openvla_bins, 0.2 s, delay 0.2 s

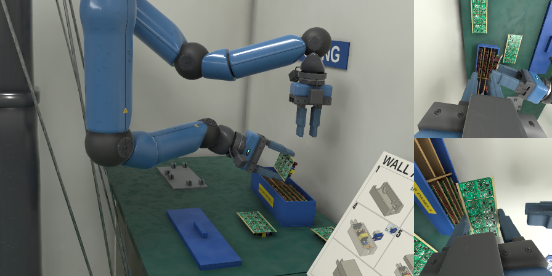R 200 69 1282, 92 36 16, 39 -90 -18, 60. L 255 -17 1254, -5 97 24, -99 -1 -16, 24. Base. Camera 511, 5 -97 -24

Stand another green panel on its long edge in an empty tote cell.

137 121 131 130 128 112 154 129 128 126 128 128 128 66 128 128 128
